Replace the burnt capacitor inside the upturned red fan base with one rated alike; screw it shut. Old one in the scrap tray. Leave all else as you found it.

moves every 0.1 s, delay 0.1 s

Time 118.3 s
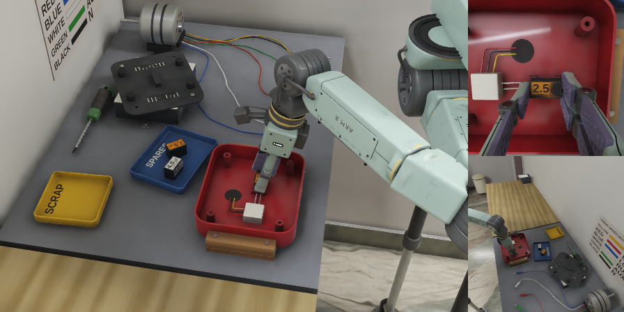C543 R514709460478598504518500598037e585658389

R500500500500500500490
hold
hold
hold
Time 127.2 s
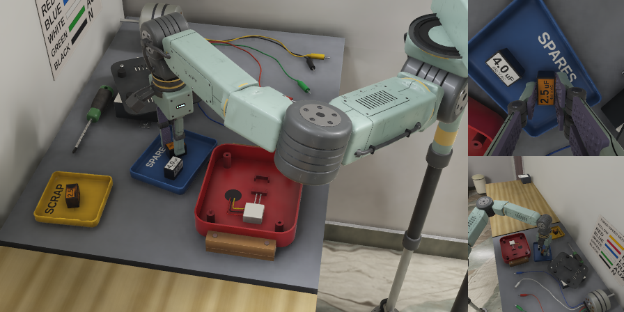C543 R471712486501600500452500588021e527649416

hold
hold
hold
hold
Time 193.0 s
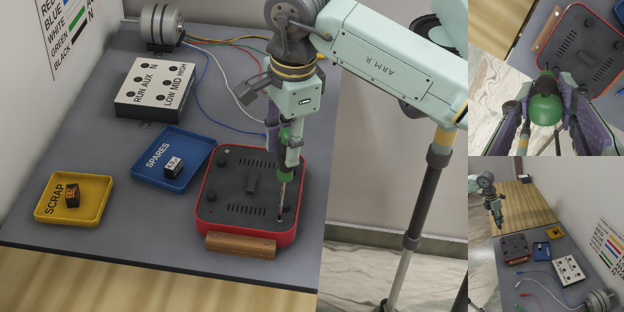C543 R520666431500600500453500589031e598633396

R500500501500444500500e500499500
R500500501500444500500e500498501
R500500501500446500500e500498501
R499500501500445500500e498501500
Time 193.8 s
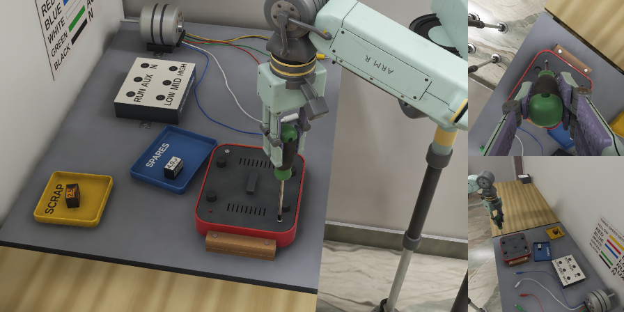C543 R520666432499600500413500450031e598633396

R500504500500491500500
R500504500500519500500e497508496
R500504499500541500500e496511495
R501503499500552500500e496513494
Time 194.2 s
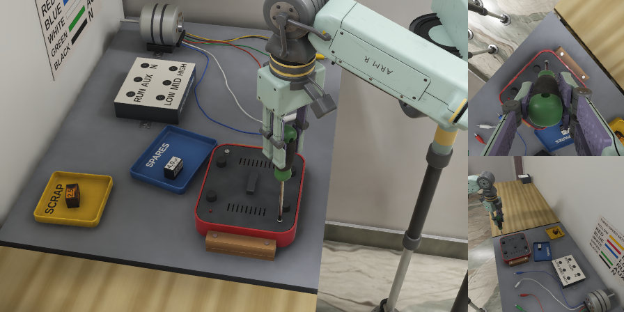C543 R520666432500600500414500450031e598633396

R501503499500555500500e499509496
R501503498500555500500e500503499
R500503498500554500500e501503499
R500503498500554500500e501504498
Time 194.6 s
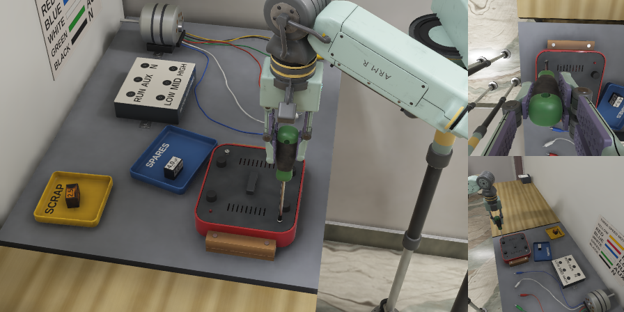C543 R520666432500600500403500524031e596636395

R500503498499556500500e501500500
R499503499499555501500e502500500
R499503499499555501500e501502499
R499503498499555500500e500502499
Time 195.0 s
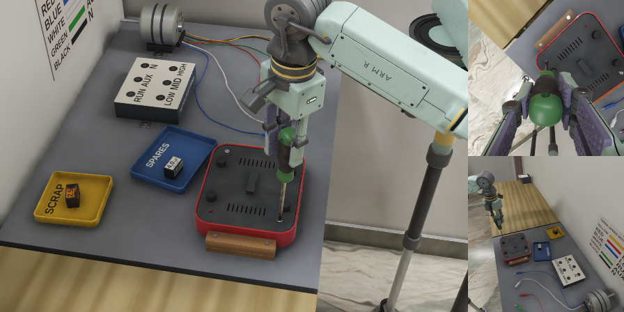C543 R520666431500600500449500586031e597636395

R498503498500554500500e502500500
R498503499500555501500e502499501
R498503499499554501500e500502499
R498503500499555501500e499502499
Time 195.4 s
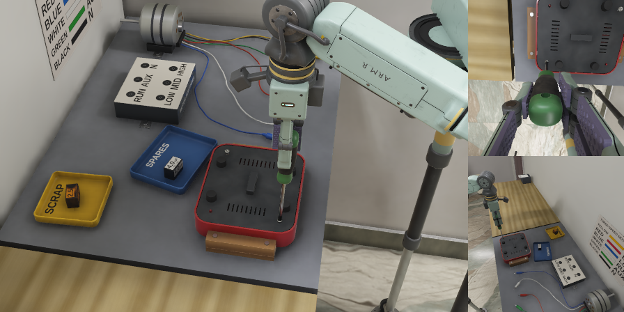C543 R520666431500600500523500597031e596636395

R498503499500555501500e501501500
R498503500500554501500e502499501
R498503500500555501500e500502499
R498503501500555501500e499502499
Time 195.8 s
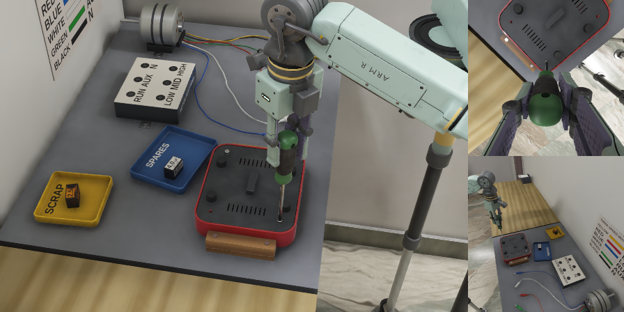C543 R519666431500600500585500553031e596636395

R498503501500555501500e501500500
R499503501500555501500e502500500
R499503501500555501500e498505498
R499503501500555501500e498506498
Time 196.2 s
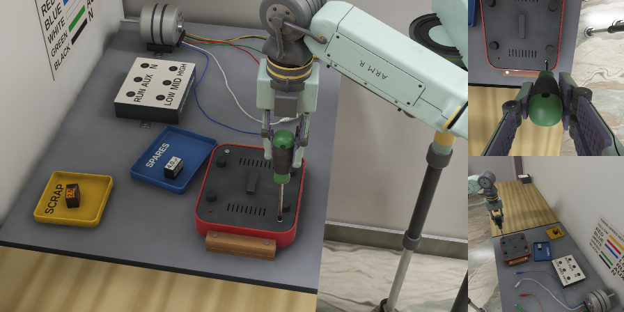C543 R519666431500600500598500479031e596635395

R499503502500556501500e499503499
R500503502500557501500e499504498
R500503501500554501500e499504498
R500503501500535500500e500502499
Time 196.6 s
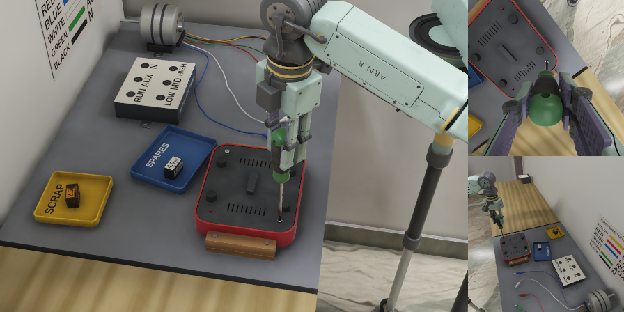C543 R519666432500600500556500417031e595636395

R499503501500516500500
hold
R500503500
R500503500
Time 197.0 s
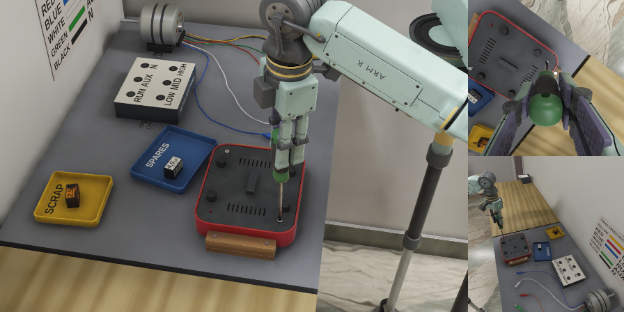C543 R519666432500600500540500408031e595636395

R500501500500501501500
R499498500500499500500
R499493500500499500500
R499487501500497501500
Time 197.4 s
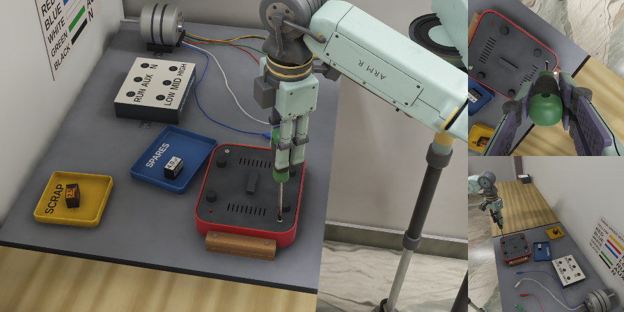C543 R519666432500600500541500409031e595636395

R498483505500487501500e496490504
R496482509500474500500e488492503
R493488512500463499500e482497501
R491494514500456499500e481499500
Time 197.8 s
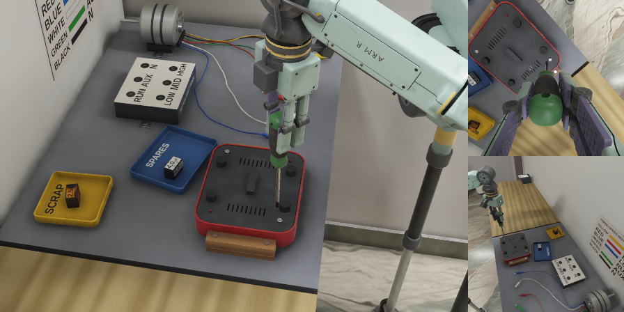C543 R517659435499600500563500422031e593633396

R491499515500453500500e483499501
R492500516500452500500e484499501
R492500515500453500500e484500501
R492499515500452500500e484499501
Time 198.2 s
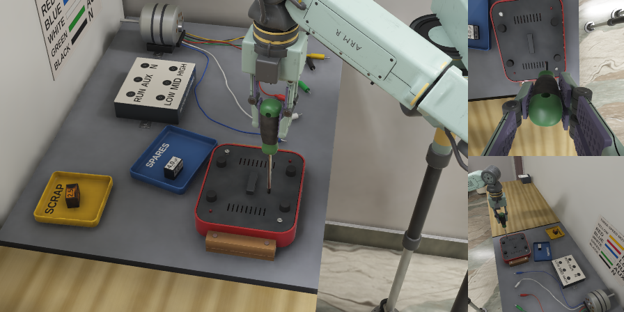C543 R514658441500600500598500479031e585632396

R492500516501452501500e485499502
R492500516501453501500e486498503
R492500516500453500500e486495504
R492500516500452500500e485495505
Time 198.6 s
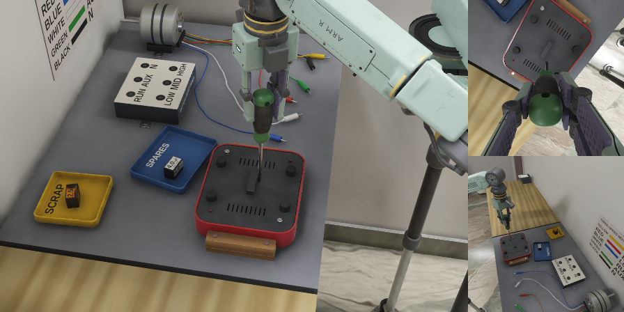C543 R510658448500600500589500546031e579631397

R492500517500451500500e485496504
R493500516501452500500e487496505
R493499517501453500500e486496505
R493500517500452500500e484498505
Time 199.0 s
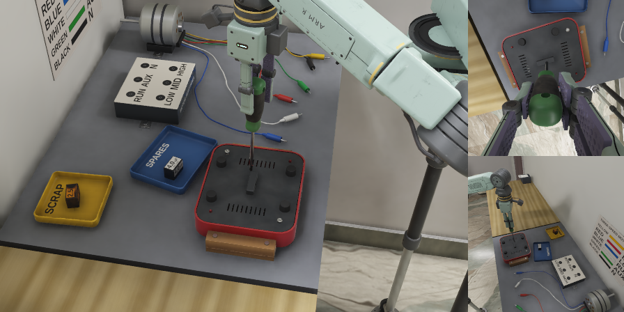C543 R507658455500600500537500593031e572629399

R492500517500452500500e487493507
R492501517500452500500e490490509
R493501517500453500500e489492508
R492501518500452500500e485496507
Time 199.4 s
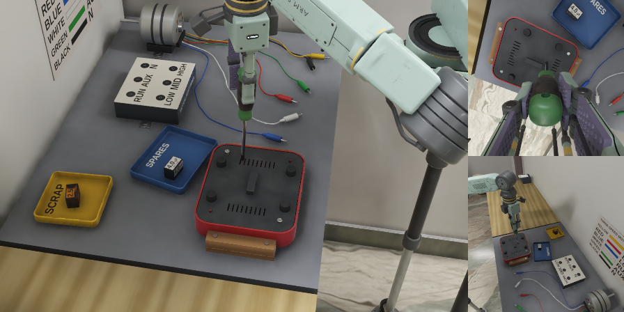C543 R504659462500600500469500595031e567626403

R492501518501451500500e484498507
R492502517501453500500e484499507
R492503518500452500500e483500507
R491503517500453500500e481501507
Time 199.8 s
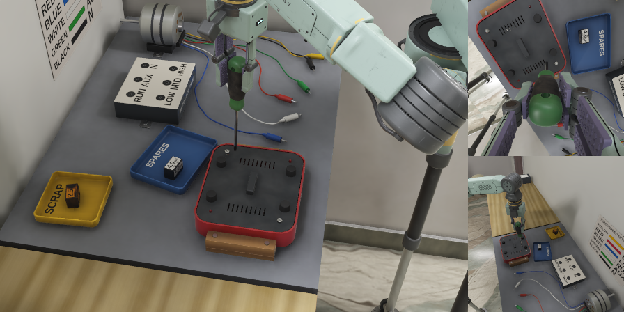C543 R500659469500600501415500553031e560625406

R492504516500456500500e484500507
R493504514500460500500e487499507
R495503510500471501500e494496506
R496501506500482501500e499494505
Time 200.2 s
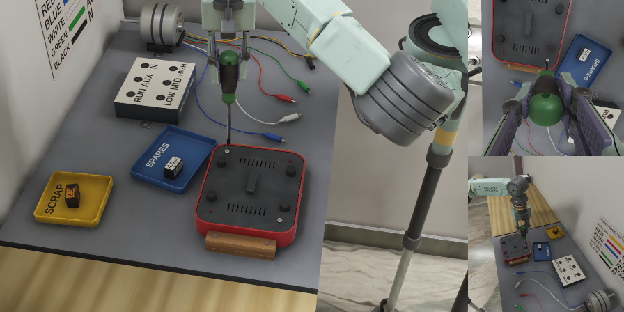C543 R497661476500600500400500494031e553625409

R499500502500491500500
R500500501
hold
hold
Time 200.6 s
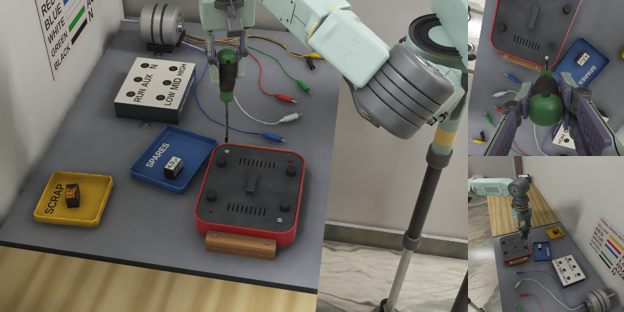C543 R497661477500600500401500483031e553623410

R500501499500497500500
R500503497500494500500
R500504496500490500500
R500506495500489499500
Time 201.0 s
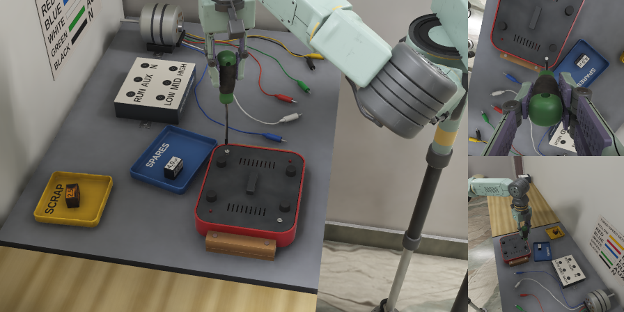C543 R497662476500600500403500477031e554622410

R500507497500492499500
R500507500
R500506501
R500505500500504501500
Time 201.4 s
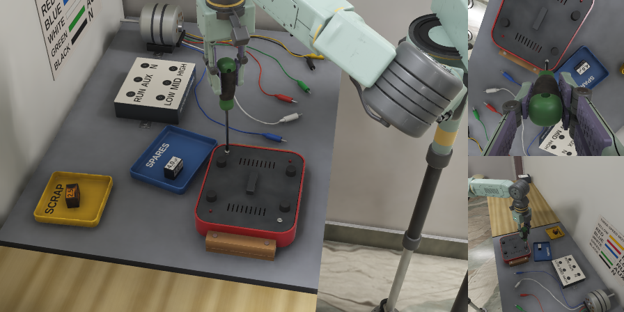C543 R496665475501600500405501468031e556622410

R501504500501523500500
R501503500501543500500e483528491
R501503499501553500500
R501503499501556500500
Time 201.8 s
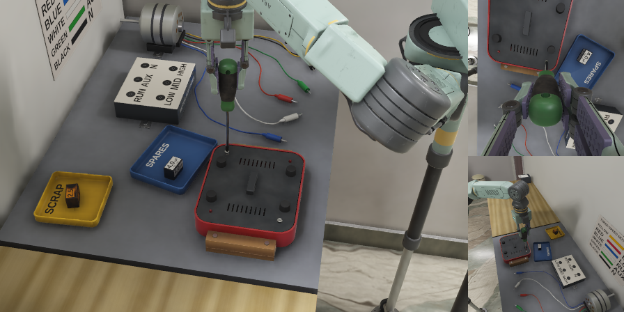C543 R497665475500600499400500509031e552627408

R501503499501556500500e486524495
R500503499501556500500e493514497
R500503498501557499500e499506498
R500503498501557499500e502502498
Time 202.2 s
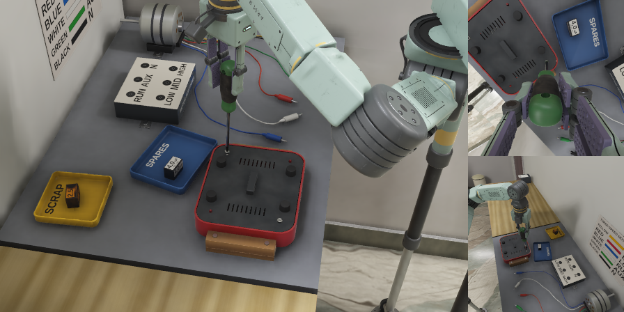C543 R497665475500600500437500578031e547636406

R500503498500557500500e504499498
R499503499500557500500e501501499
R499503499500558499500e499503499
R498503499500556499500e498503500
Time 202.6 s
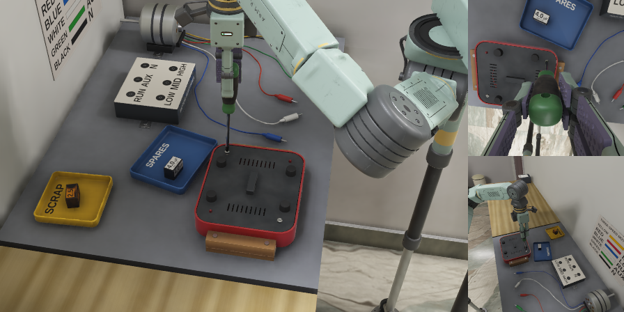C543 R497665474500600500513500599031e548636406

R499503499500558500500e499503499
R499503499500556500500e499503499
R498503499500556500500e501499500
R498503500500557499500e501497501
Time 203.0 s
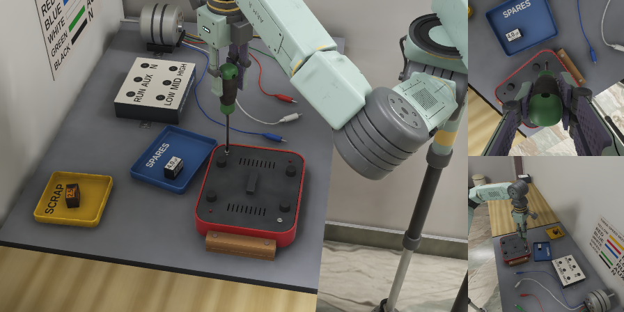C543 R496665474500600501581500558031e547637406

R498503500500558500500e497502501
R498503501499558500500e497501501
R498503501499556500500e499499501
R498503501500555500500e497503500
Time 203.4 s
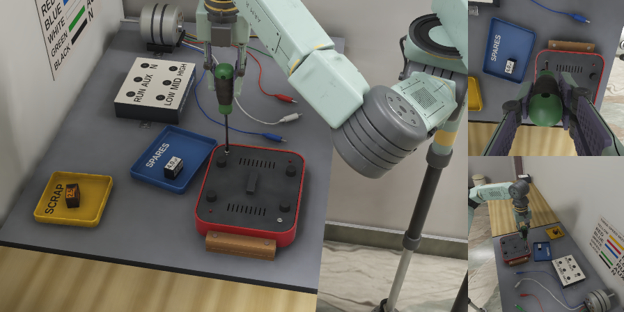C543 R496666474500600501598500479031e547636406

R499503501500556500500e498502500
R499503501500557501500e500500500
R500503502500557501500e500500500
R500503502500554501500e501499500
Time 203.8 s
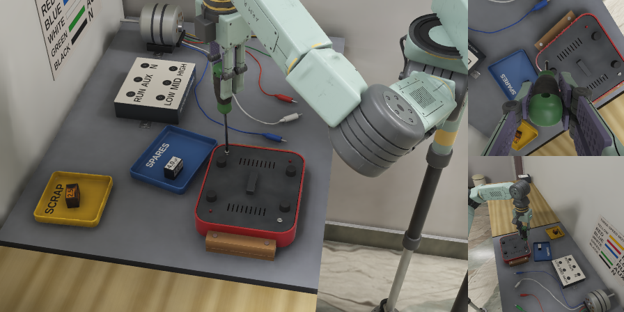C543 R495666475501600501553500415031e546636407

R499503501500534501500
R499503500500514500500
hold
hold
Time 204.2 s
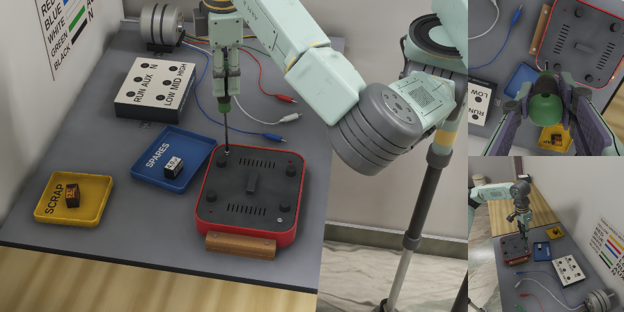C543 R495666475501600500515500401031e545636407

R500501500500497501500
R500499500500491501500
R500498499500474501500e513483501
R499498498500456501500
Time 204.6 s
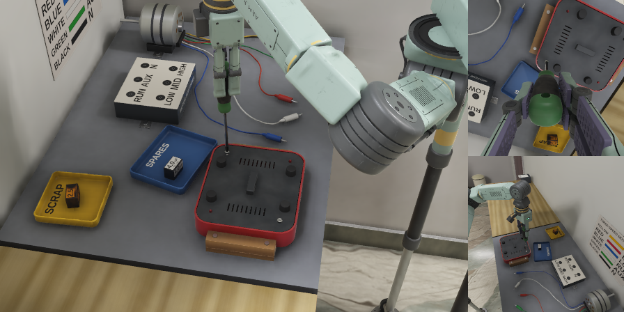C543 R495666475501600500525500403031e546635407

R500498498500447500500e515480503
R500500498500445500500e508490502
R500500498500445500500e504497500
R501500498500444500500e503499499
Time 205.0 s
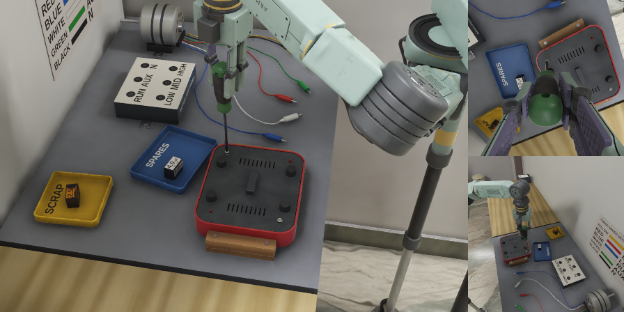C543 R495665474500600500585500447031e552628408

R502500499500445500500e503498500
R502500499499445500500e502498500
R502500500499445500500e500500500
R501500500500445500500e499502499
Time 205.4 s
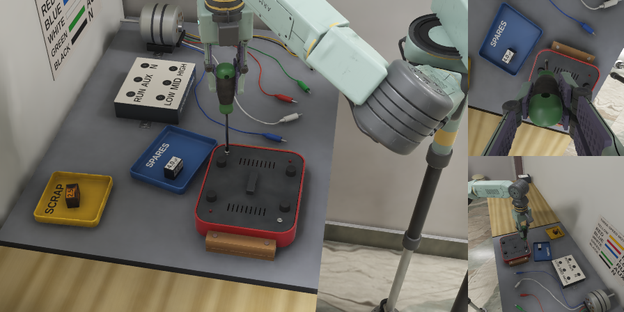C543 R496665474500600500597500525031e553627408

R501500500500445500500e501500499
R502500500500445500500e502499500
R502500501500445500500e500501500
R501500501500445500500e498502500
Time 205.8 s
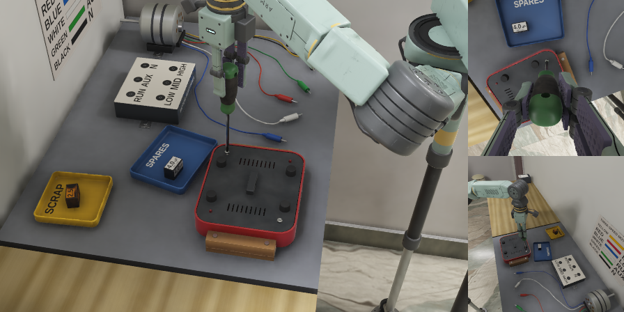C543 R497665474500600500549500587031e553627407

R501500501500445499500e500499500
R501500502500444499500e501497501
R501500502500445500500e499500501
R500500502500444500500e497502500
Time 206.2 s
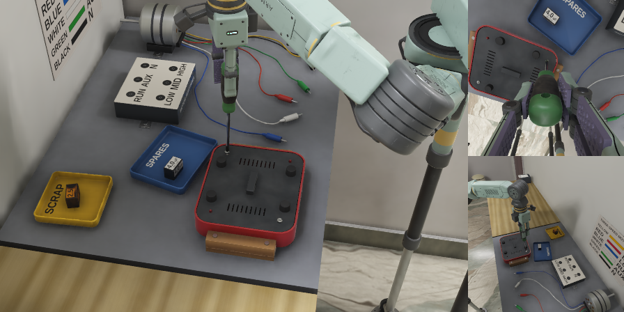C543 R497665474500600500471500596031e553627407

R500500502500445500500e499500500
R500500502500445499500e500498501
R499500502500446500500e498501501
R499500501500446500500e501497501
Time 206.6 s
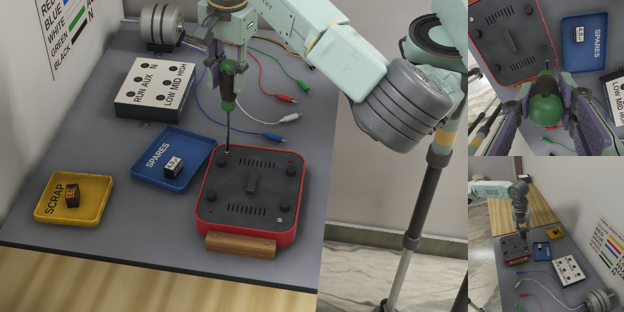C543 R497665475500600500416500554031e553627408

R498500501501445500500e502495502
R499500501501447500500e508488504
R499502501500467500500
R500504500500491500500
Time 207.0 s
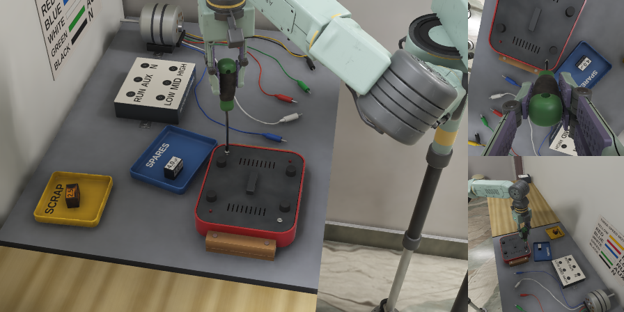C543 R497665475500600500404500473031e554624409

R500504500501521500500
R501503499501543500500e484527491
R501503499501554500500
R501503499501557500500e485527493
